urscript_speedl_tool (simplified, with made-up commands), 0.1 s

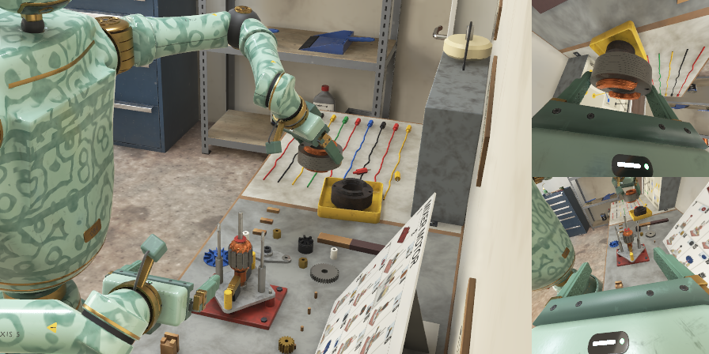R -120 612 855, 26 30 92, 96 0 -27, 110. L 130 650 1378, 49 78 39, -63 1 78, 94. Base. Camera 823, 1 46 89, 100 -2 0

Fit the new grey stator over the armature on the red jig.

right: speedl(in_tool([0.000, 0.000, 0.000, 0.00, 0.00, 0.00]), a=5)
right: rq_move(0)
left: speedl(in_tool([0.148, -0.100, -0.192, -0.08, -0.01, -0.12]), a=5)
left: rq_move(83)
set_base([0.000, 0.000, 0.00])
